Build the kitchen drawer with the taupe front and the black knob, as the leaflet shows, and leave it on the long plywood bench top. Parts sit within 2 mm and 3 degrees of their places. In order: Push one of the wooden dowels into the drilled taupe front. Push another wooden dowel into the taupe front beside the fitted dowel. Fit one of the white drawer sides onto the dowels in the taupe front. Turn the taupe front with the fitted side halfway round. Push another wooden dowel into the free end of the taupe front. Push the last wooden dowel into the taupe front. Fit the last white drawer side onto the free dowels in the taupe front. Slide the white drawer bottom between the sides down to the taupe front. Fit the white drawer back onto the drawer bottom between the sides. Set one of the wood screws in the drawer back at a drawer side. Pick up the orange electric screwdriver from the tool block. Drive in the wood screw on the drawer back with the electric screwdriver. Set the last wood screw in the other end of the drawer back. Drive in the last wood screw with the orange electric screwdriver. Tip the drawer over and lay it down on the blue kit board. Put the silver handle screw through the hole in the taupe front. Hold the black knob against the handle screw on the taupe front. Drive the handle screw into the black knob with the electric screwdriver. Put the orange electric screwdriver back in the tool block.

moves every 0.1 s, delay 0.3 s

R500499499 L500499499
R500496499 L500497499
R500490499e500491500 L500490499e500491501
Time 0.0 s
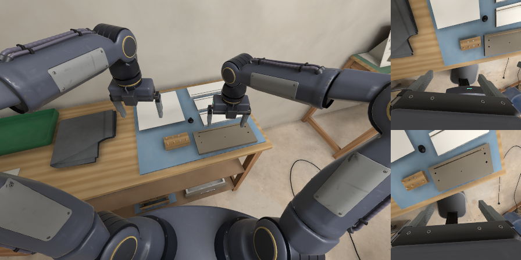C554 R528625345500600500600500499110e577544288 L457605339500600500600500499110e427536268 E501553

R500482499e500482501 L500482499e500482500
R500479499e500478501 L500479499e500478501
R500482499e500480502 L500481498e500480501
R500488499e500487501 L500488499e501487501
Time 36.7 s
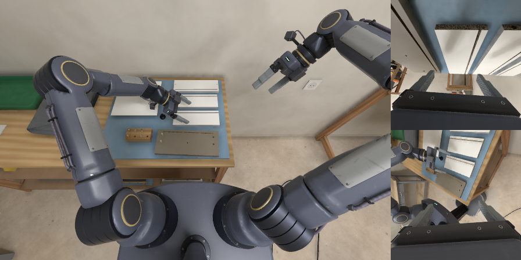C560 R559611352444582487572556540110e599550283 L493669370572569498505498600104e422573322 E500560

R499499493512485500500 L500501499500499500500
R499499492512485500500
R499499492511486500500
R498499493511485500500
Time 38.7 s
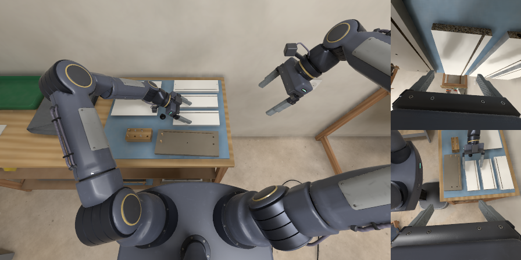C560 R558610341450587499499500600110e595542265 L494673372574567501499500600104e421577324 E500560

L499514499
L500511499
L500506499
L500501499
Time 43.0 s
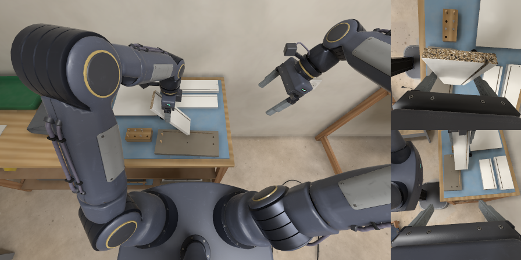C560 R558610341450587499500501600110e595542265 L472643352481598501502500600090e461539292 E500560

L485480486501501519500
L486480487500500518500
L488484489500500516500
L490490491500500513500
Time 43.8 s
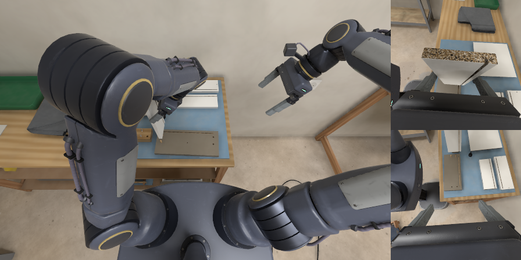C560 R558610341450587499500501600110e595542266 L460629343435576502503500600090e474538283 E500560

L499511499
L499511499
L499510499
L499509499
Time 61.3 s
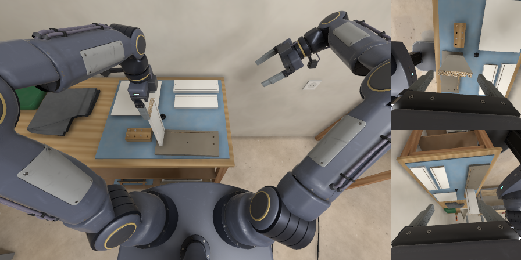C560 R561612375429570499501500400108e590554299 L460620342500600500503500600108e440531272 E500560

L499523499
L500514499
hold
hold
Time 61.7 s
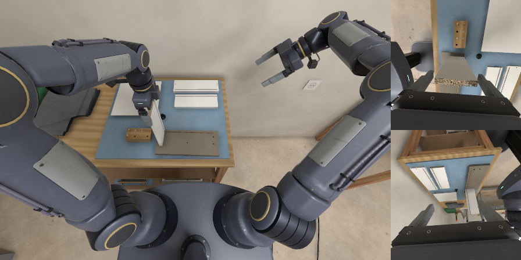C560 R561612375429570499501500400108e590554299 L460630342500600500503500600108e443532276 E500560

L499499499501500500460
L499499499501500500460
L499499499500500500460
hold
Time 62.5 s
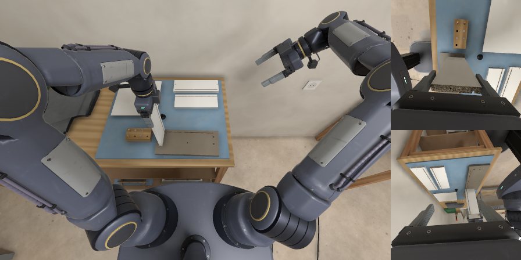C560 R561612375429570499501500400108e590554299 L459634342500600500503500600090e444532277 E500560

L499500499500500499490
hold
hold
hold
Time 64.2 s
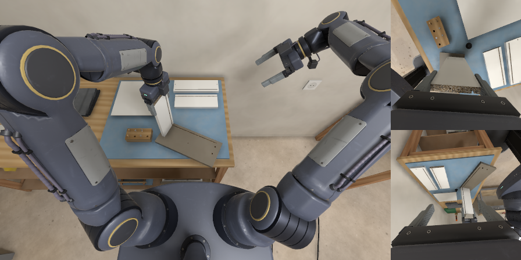C560 R561612374429570499501500400108e590554299 L466634354500600500546500589090e449536288 E500560

L519499512500520500500
L519499510500518500500
L520499508500518499500
L520499507500519499500
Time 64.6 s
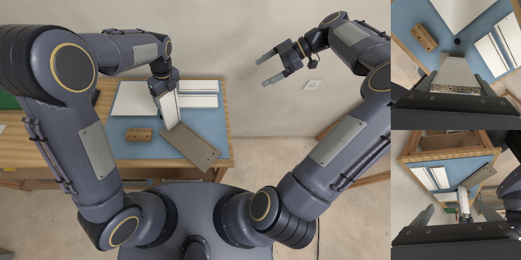C560 R561612374429570499501500400108e590554299 L473634361500600500569500572090e452539294 E500560

L521499506500519500500
L522499505500519499500
L522499503500518499500
L521499502500519500500
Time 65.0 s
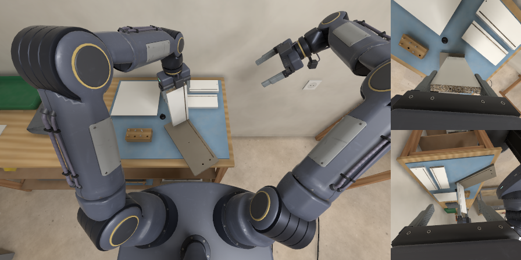C560 R561612374429570499501500400108e590554299 L482634365500600500587500550090e455542299 E500560

L522499500500519499500
L522499499500519499500
L523499497500519499500
L522499495500518499500
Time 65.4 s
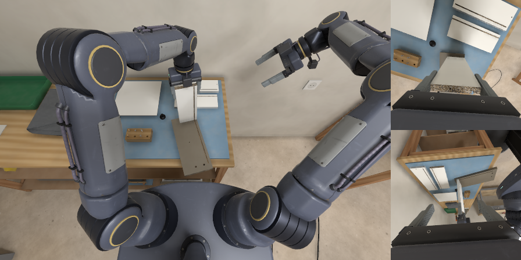C560 R561612374429570499501500400108e590554299 L492634367500600500597500523090e458545303 E500560

L521499494500519500500
L521499493500519500500
L520499491500519499500
L520499490500518500500
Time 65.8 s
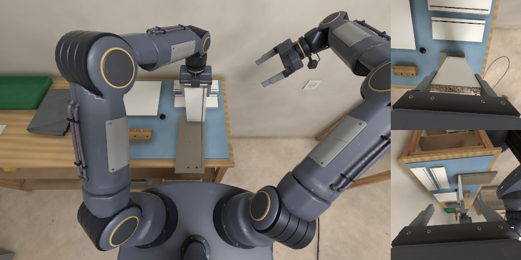C560 R561612374429570499501500400108e590554299 L502634367500600500600500494090e462547305 E500560

L519499488500519500500
L518499488500518500500
L517499486500519500500
L516499484500519500500
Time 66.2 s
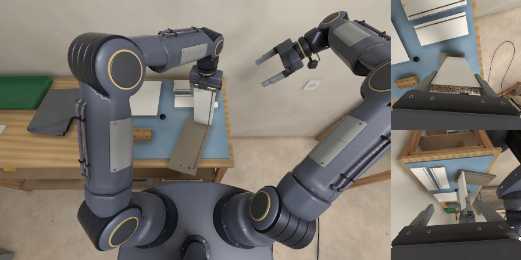C560 R561612374429570499501500400108e590554299 L511634364500600500594500466090e465549306 E500560

L515499483500519500500
L514499483500519500500
L513499482500519500500
L512499481500519500500
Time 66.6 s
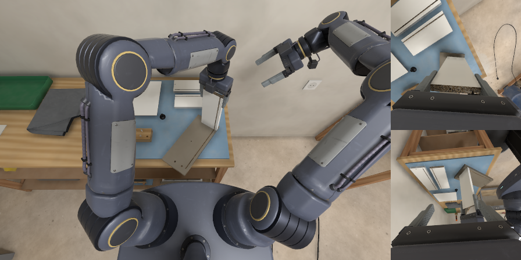C560 R561612374429570499501500400108e590554299 L519634358500600500580500441090e467549305 E500560

L510499480500519500500
L509499480500519500500
L507499479500518500500
L506499479500518500500
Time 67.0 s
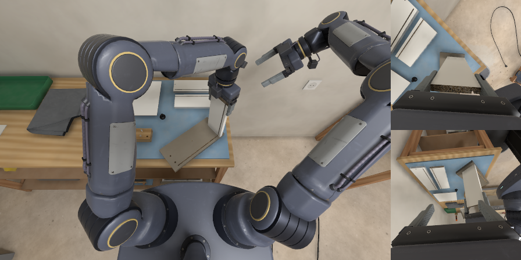C560 R561612374429570499501500400108e590554299 L525634351500600500560500420090e468548304 E500560

L505499478500519500500
L503499479500519500500
L501499480500517500500
L500499482500515500500
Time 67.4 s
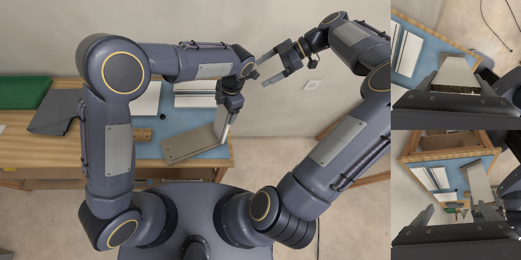C560 R561612374429570499501500400108e590554299 L529634343500600500535500406090e467547302 E500560

L500499485500512500500
L499499489500509500500
L499499493
L498500497500501500518
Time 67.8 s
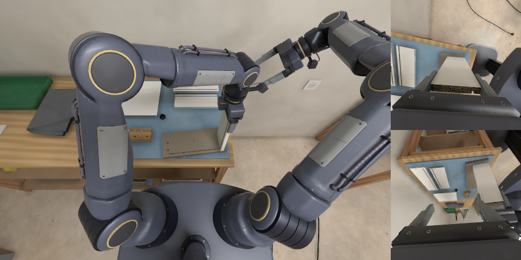C560 R561612374429570499501500400108e590554299 L530634335500600500509500400090e466545301 E500560

hold
hold
hold
hold
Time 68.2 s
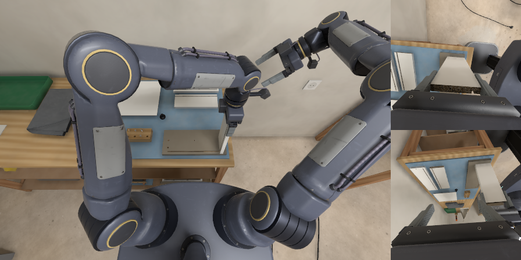C560 R561612374429570499501500400108e590554299 L530634332500600500500500400090e465544300 E500560

hold
hold
hold
L499484499
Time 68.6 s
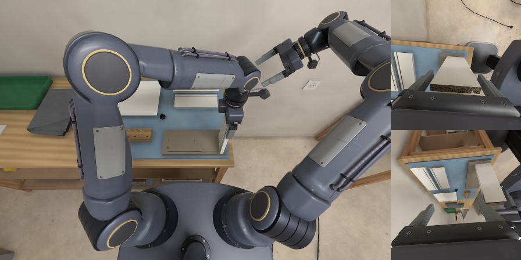C560 R561612374429570499501500400108e590554299 L530634332500600500501500400108e465544300 E500560

L499470499
L499464499
L498466499500500500460
L490474500500496500460
L479486501500491500460
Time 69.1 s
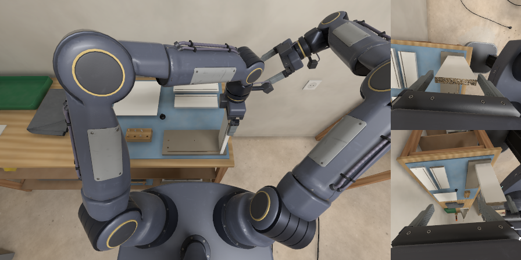C560 R561612374429570499501500400108e590554299 L530626332500600500501500400108e464543298 E500560

L465501502500486500500
L456514503500483500460
L450521503500481500460
L452522503500481500460
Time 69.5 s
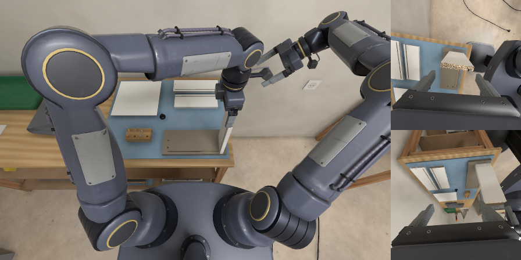C560 R561612374429570499501500400108e590554299 L524617332500600500509500400091e459540295 E500560

L451522503500480500460
L452521503500480500472
L452521503500481500500
R499499499 L452522503500481500500
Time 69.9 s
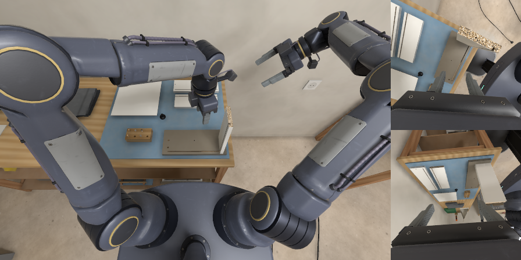C560 R561612374429570499501500400108e590554299 L504626334500600500537500407042e448537290 E500560

L452522504500481500500
L452521503500481500500
L452521503500480501500
L451521503500480501500
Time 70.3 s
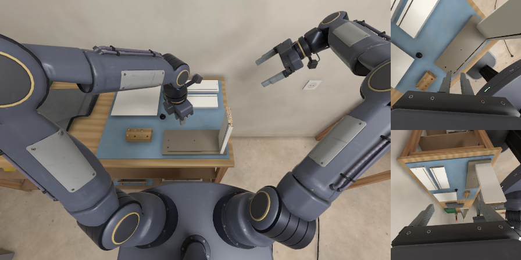C560 R561612375429570499501500400108e590554299 L484636336501600500562499422021e439536286 E500560

L452521504500481500500
L452521503500481500500
L453521503500481500500
L453521503500481500500
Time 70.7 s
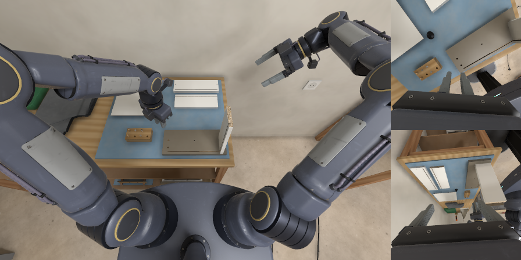C560 R561612375429570499501500400108e590554299 L463645338500600500582500443021e434537285 E500560

L452522504500480500500
L451522504501480501500
L452521503501481501500
L455521502500482500500
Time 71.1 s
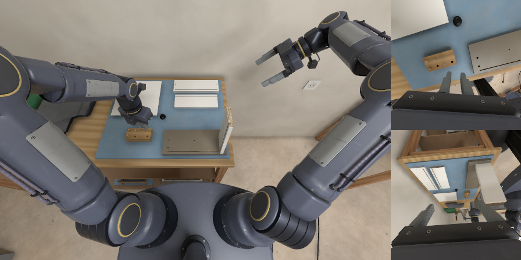C560 R561612375429570499501500400108e590554299 L443655339501600499595499469021e429539287 E500560

L468521502500487500500
L481521501500492500500
L492513500
hold
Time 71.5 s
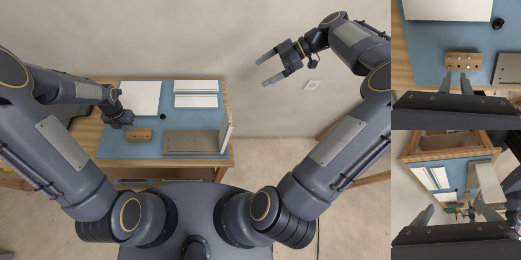C560 R561612374429570499501500400108e591554299 L423664341501600500600499496021e424543292 E500560

hold
hold
hold
hold
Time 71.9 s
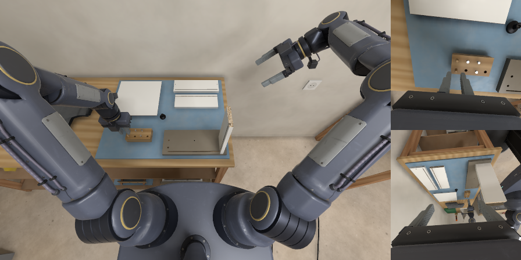C560 R561612374429570499501500400108e591554299 L420669341501600500600499501021e422546296 E500560

hold
L501499499
L501499500
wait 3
L500507499500500501500
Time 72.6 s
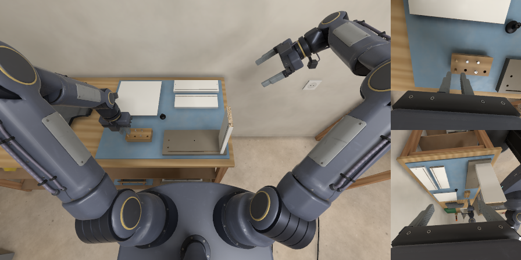C560 R561612374429570499501500400108e591554299 L420669341501600500600499501021e422546296 E500560

L500515499
L500516499
L499512499
L499510498501500500500
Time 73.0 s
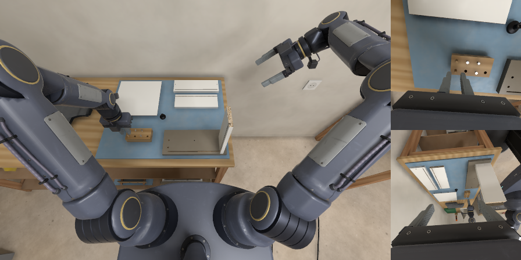C560 R561612374429570499501500400108e591554299 L420671341500600500600500501021e423547297 E500560

L500509499
L500505499
hold
hold
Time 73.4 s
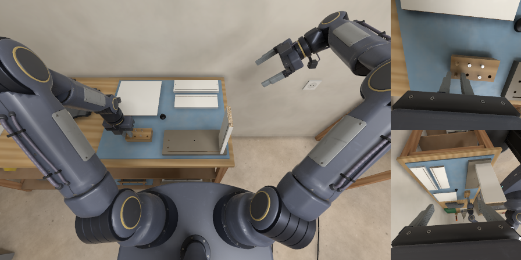C560 R561612374429570499501500400108e591554299 L420677341500600500600500501021e422550302 E500560

L500499499500500500479
hold
hold
hold
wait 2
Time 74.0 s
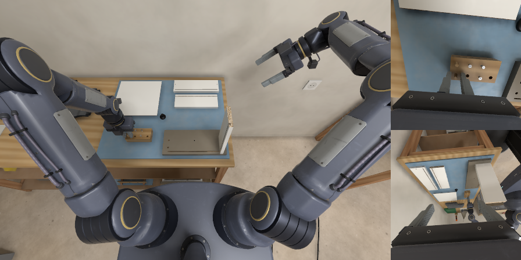C560 R561612374429570499501500400108e591554299 L420678341500600500600500501021e422550303 E500560

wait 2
L500481499
L504466498
L520473493
L537489488
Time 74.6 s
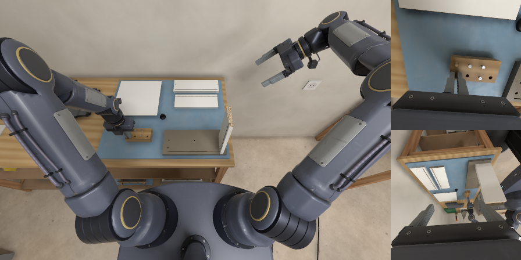C560 R561612374429570499501500400108e591554299 L420678341500600500600500501006e422550303 E500560

L547499486
L552502485
L553503484
L551502485
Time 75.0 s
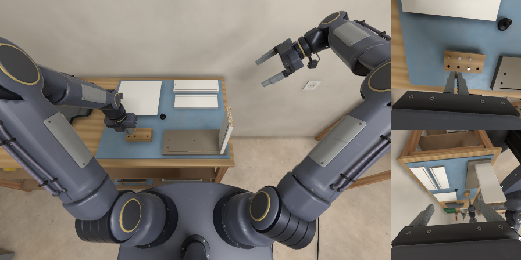C560 R561612374429570499501500400108e591554299 L428668339500600500600500501006e427544295 E500560

L551502485
L549503485
L537508488
L525512492
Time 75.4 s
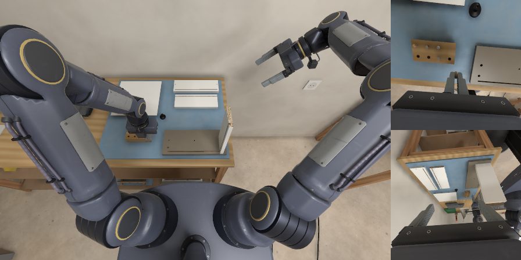C560 R561612374429570499501500400108e590554299 L451669333499600500600501501006e439541297 E500560

L511508496
hold
hold
L499500499
